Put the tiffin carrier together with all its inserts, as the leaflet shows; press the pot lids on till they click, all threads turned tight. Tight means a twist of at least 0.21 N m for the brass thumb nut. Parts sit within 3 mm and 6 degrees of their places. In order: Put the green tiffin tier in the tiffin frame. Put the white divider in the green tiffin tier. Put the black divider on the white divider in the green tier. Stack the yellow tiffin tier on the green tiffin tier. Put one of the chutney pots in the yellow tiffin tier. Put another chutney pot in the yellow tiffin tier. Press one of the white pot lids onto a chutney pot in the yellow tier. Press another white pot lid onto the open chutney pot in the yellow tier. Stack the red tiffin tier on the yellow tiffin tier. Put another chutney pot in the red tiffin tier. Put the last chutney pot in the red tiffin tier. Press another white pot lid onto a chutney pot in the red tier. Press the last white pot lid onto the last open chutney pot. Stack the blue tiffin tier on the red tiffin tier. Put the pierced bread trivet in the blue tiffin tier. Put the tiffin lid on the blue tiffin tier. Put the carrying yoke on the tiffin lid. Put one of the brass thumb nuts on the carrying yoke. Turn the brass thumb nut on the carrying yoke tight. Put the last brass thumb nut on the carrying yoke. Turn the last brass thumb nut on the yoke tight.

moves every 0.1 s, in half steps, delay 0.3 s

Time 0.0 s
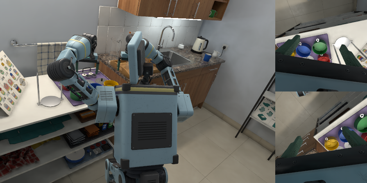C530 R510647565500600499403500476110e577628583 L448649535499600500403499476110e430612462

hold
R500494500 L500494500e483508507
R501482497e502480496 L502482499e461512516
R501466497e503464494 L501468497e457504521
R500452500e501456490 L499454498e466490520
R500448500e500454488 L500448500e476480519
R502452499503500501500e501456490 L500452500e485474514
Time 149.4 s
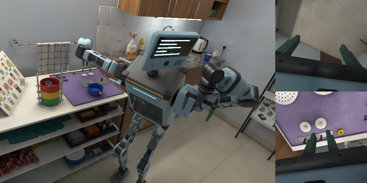C530 R419704673499600499423499437027e427639598 L594627434500600499583499444110e662601455

hold
hold
R500524500
R500548500
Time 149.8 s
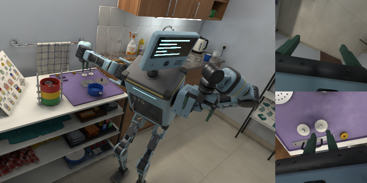C530 R419711674499600500422499437027e427641599 L594627434500600499583499444110e662601455

R500554500
R499546498502502499500
R500538500
R500528500500500500500
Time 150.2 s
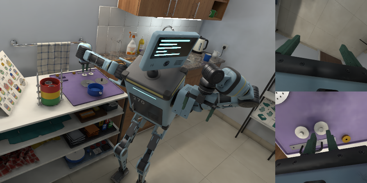C530 R419718674499600500422499437027e428642600 L594627434500600499583499444110e661601455

R500516500
hold
hold
R500498500500500500473
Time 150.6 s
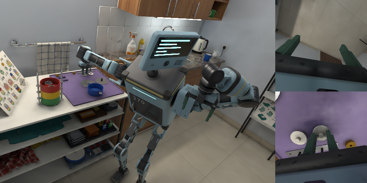C530 R419726673500600500422500437027e429644602 L594627434500600499583499444110e662601455

hold
hold
hold
hold
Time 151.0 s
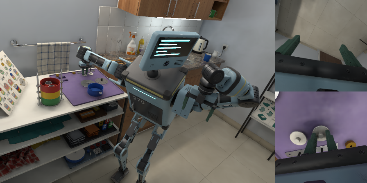C530 R419726673500600500422500437017e429644602 L594627434500600499583499444110e662601455

hold
R498472497
R496442489
R488426463
R481428437e483452431
R473442419
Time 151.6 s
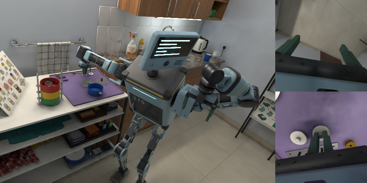C530 R418723673499600500422500437012e428643601 L594627434501600499583499444110e661601455

R469456409
R469464404
R468464403
R468464403e504468412
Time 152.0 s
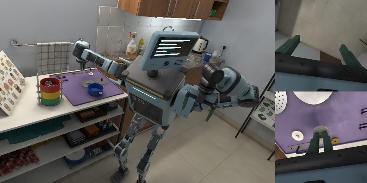C530 R413708659499600501422500437012e424632582 L594627434501600499583499444110e661601455

R468464403e510468415
R467464401
R468464403
R468464403
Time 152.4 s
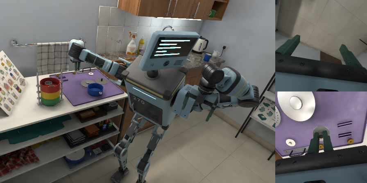C530 R407701640499600501422500437012e423627567 L594627434501600499583499444110e661601455

R469464404e523486426
R469464404e527486431
R468464403e529488434
R467462401e531490438
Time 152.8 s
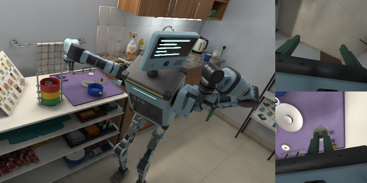C530 R399693619500600501422500437012e426623548 L594627434501600499583499444110e661601455

R466462404e530492445
R466464404e531494449
R468464403
R468464403
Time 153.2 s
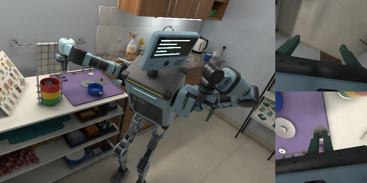C530 R391684595500600500422500437012e434620530 L594627434501600499583499444110e661601455

R468466403
R466476404e522500471
R469494412
R481536444
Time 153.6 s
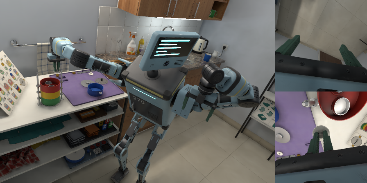C530 R385677577500600500422500437012e439620522 L594627434501600499583499444110e661601455

R494572478
R498572497
R500552500e495520496
R501526502
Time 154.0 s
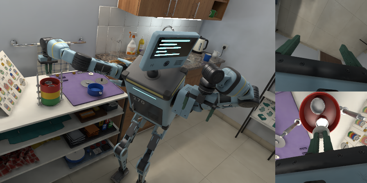C530 R378677559500600500422500437012e442623516 L594627434500600499583499444110e661601455

hold
R500500500
hold
hold
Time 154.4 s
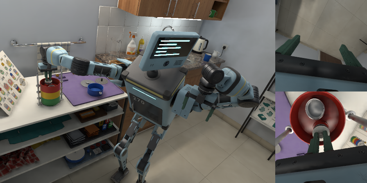C530 R378688558500600500422500437012e441628514 L594627434500600499583499444110e661601455

R500504500
R500508500
R501510502
R501510502
R500512500
R499512498
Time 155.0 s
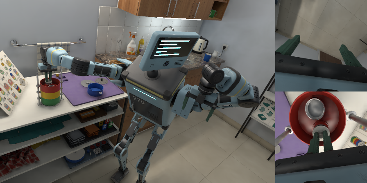C530 R378689558500600500422500437012e441629514 L594627434500600499583499444110e661601455

R500510500
R500514500
R500518500
R500522500
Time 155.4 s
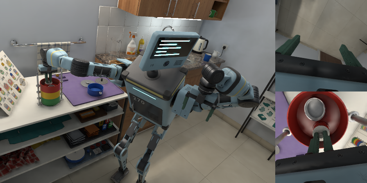C530 R378692558500600500422500437012e441630514 L594627434500600499583499444110e661601455

R500526500
R500530500
R497502499
hold
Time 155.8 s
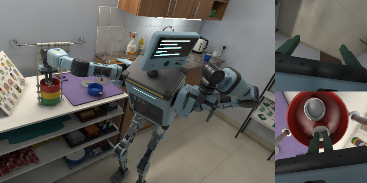C530 R378692558499600500422499437012e441631514 L594627434500600499583499444110e661601455

hold
hold
hold
hold
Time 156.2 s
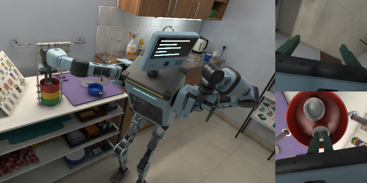C530 R378692558500600500422500437012e440631514 L593627434501600499583499444110e661601455

R502500499500500500510
hold
hold
R500500500
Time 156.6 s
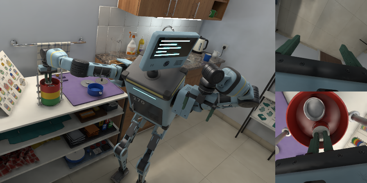C530 R378692558500600500422500437012e440631514 L594627434500600499583499444110e661601455

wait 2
R501472502
R502442503
R508422518
R515420537e502452522
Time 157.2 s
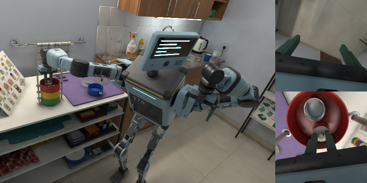C530 R378692558500600500422500437022e441630514 L594627434500600499583499444110e661601455

R525444566e496458528
R535480586e486476531
R537508594e481486535
R537522594e477494537
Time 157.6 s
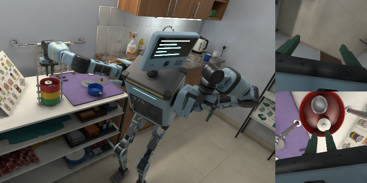C530 R381675564499600500422499437022e441621518 L594627434500600499583499444110e661601455

R540526595e473498541
R540526595e472498547
R537526594e472498551
R537528594e471502557
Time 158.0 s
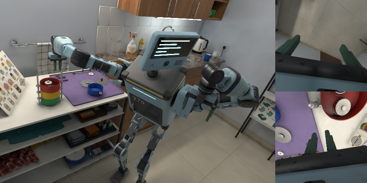C530 R388677582499600500422499437022e438619524 L594627434500600499583499444110e661601455

R537526594e472500563
R539526593e474502566
R539526593e475506571
R538526596e478506576
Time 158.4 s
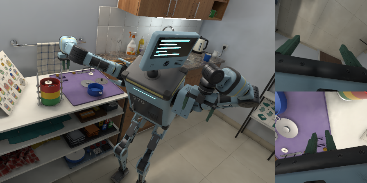C530 R397682603499600500422499437022e432619535 L594627434500600499583499444110e661601455

R537526594e480510579
R538528596e483514582
R537526594e487516584
R539528593e486532583
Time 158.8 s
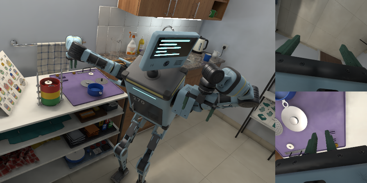C530 R406688623499600500422499437022e427619551 L594627434500600499583499444110e661601455

R540526595e488544582
R538526596
R537526594
R537526594e507552586
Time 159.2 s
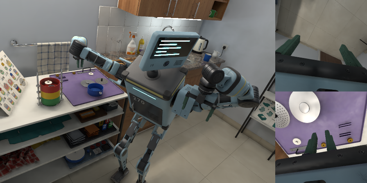C530 R415694644499600500422499437022e424624569 L594627434500600499583499444110e662601455

R538526596e513558590
R537528594500500500505
R534530582
R529532569
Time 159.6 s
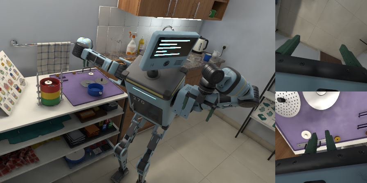C530 R423700665499600500422499437022e425634589 L594627434500600499583499444110e662601455

R516536539
R505538513
R497524499
hold
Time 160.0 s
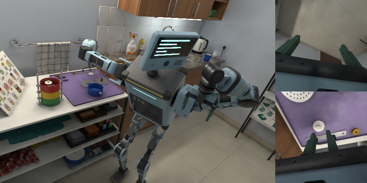C530 R432707684500600499422499437027e432646608 L594627434500600499583499444110e662601455

R500500500
hold
R500504500
R500524500
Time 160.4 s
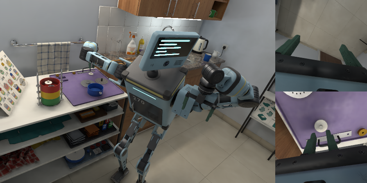C530 R432711684499600500422499437027e432646608 L594627434500600499583499444110e661601455

R500546500
R500552500
R500548500
R500538500
R500526500502500499500
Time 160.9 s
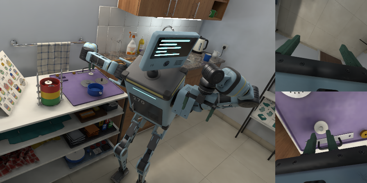C530 R432717684500600500422500437027e432647609 L594627434500600499583499444110e661601455

R499514498
hold
hold
R500500500500500500473
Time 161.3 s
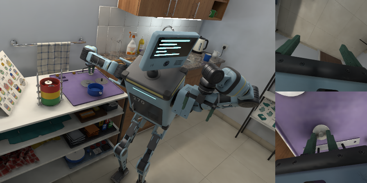C530 R432725684500600500422500437027e433648611 L594627434500600499583499444110e661601455

hold
hold
hold
hold
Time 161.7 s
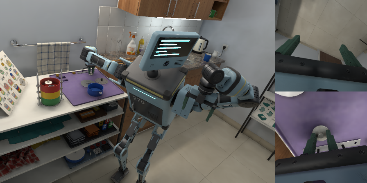C530 R432726684500600500422500437017e433648611 L594627434500600499583499444110e661601455

hold
R501472497
R499444491
R490426471
R484422449
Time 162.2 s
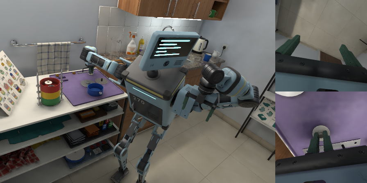C530 R432724684500600500422500437012e433648610 L594627434501600499583499444110e661601455

R478430427e469466423
R475444415e470466411
R475452410e478462411
R474452409
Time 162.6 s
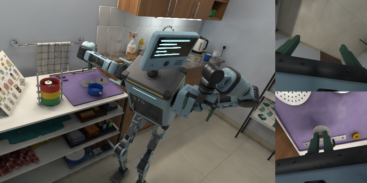C530 R429709676500600501422500437012e429642602 L594627434501600499583499444110e661601455

R472454410
R472452410
R473452411
R474452409
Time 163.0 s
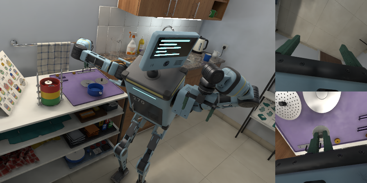C530 R423698657500600501422500437012e423634583 L594627434501600499583499444110e661601455

R474452409
R472452410
R473452411e521476422
R473452411e523482426
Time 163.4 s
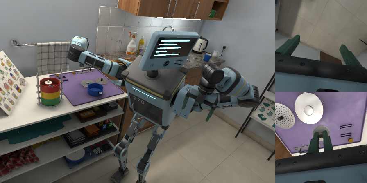C530 R417688637500600501422500437012e423629563 L594627434501600499583499444110e661601455

R473452411e526488426
R472454410e528492430
R473454411e532490432
R473452411
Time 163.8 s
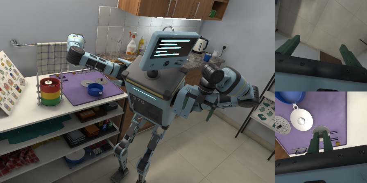C530 R410676615500600501422500437012e428625540 L594627434501600499583499444110e661601455

R473452411
R472454410
R473458407e541478452
R472464405e546466459
